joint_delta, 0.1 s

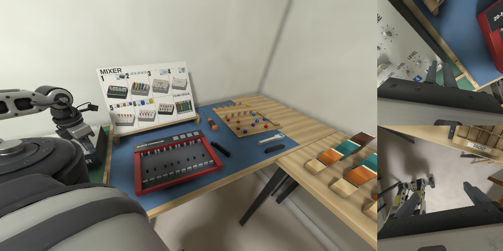R joints 34 100 -12 119 -71 105 -153, 294 -407 248, 0 0 -100, 0 -100 0, 110. L joints 75 135 -90 117 -85 76 -10, 116 555 99, 0 0 -100, 17 -99 0, 17. Torso joints 392. Base. Head 40 37. Camera 106 56 459, 61 51 -60, 64 -77 0

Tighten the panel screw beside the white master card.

R499499503499500502500500 L486499505502502493791500 B500500500
